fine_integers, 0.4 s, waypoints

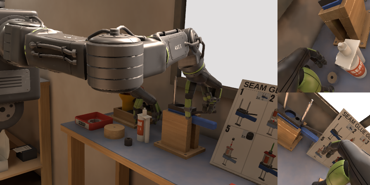R 458 -388 205, 1 0 -100, 99 12 1, 70, tips 15 4 125, 24 89 125, 6 90 126, -10 40 66, -22 39 60. L 559 -25 54, 1 1 -100, -82 57 -1, 54, tips 15 -12 125, 24 -81 126, 6 -80 125, -10 -40 66, -22 -39 59. Base. Camera -193 -981 465, 58 78 -24, 81 -59 4
45795,-38823,20520,20857,23433,105,7041,1518,417,12470,2419,8947,12540,589,8969,12556,-1021,4046,6600,-2164,3882,5969,55853,-2528,5435,-14533,27705,-15,5353,1513,-1228,12460,2367,-8114,12562,649,-8048,12539,-985,-4011,6584,-2155,-3893,5948,0,0,0

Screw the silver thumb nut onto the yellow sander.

45790,-38786,20535,20857,23432,98,7071,1524,425,12472,2414,8997,12541,584,9024,12559,-1032,4058,6528,-2134,3875,5974,55893,-2444,3080,-11855,28959,35,4226,1470,-1754,12403,2366,-7628,12514,648,-7582,12489,-987,-4014,6593,-2133,-3894,5955,5,-3,-1
